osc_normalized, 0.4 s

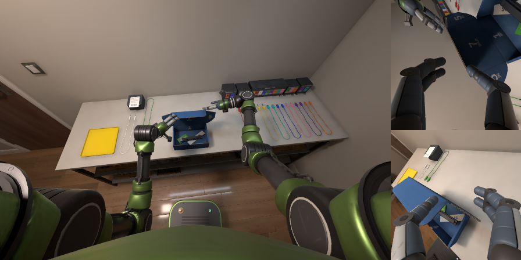R 709 -90 1054, 42 67 -61, 64 -70 -32, 68, tips 0 -43 145, 12 42 146, -12 42 147. L 571 120 1087, 76 -55 -34, -6 46 -88, 39, tips 0 29 145, 12 -27 146, -12 -27 146. Base. Head 0 58. Camera 103 0 1739, 53 0 -85, 0 -100 0

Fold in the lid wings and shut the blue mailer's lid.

[0.000, 0.000, 0.000, 0.000, 0.000, 0.000, -0.06, 0.000, 0.000, 0.000, 0.000, 0.000, 0.000, 0.000, 0.000, 0.000, 0.020, 0.092, 0.047, -0.365, 0.120, 0.229, 0.32, 0.000, 0.009, 0.000, 0.000, -0.013, 0.000, 0.000, -0.013, 0.001, 0.000, 0.000, 0.000, 0.000, 0.000]
